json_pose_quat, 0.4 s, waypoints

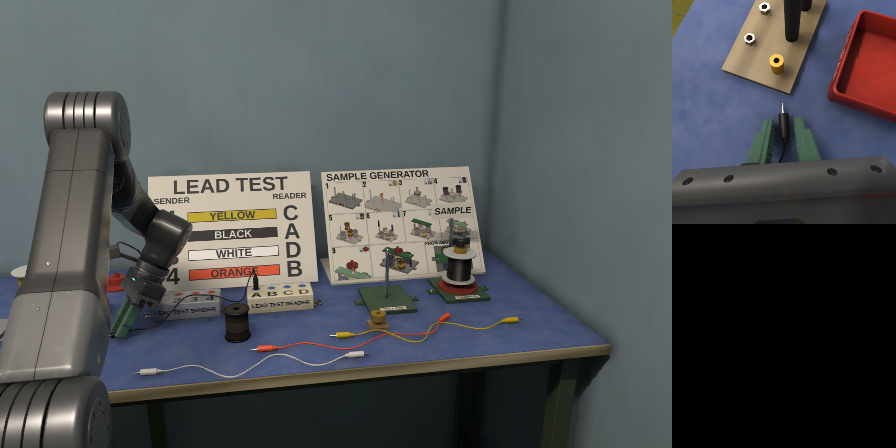R 374 460 16, -53 15 -84, 26 97 1, 23. Base. Camera -83 -516 535, 73 62 -29, 65 -76 0
{"arm": {"position": [0.374, 0.460, 0.016], "rotation": [0.284, -0.122, -0.950, -0.040], "gripper": 0.023}, "base": [0.000, 0.000, 0.000]}

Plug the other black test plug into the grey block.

{"arm": {"gripper": 0.000}}
